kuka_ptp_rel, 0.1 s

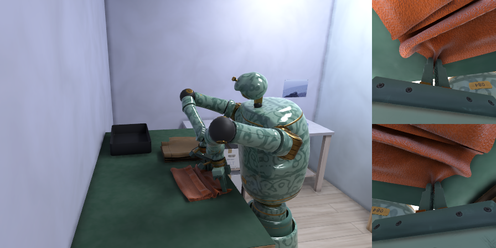R joints 123 21 -122 131 -100 77 -139, 323 -113 17, -18 -14 -97, 59 -81 0, 5. L joints 126 16 -124 132 -94 71 -129, 300 101 17, -23 14 -96, -51 -86 0, 6. Torso joints 207. Base. Camera 685 1131 677, -18 -94 -30, -98 18 1

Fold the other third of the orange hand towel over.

R: PTP_REL {A1 -0.11, A2 -0.06, A3 -0.06, A4 -0.02, A5 -0.12, A6 -0.07, A7 0.11}
R: GRIP(2.2)
L: GRIP(5.0)
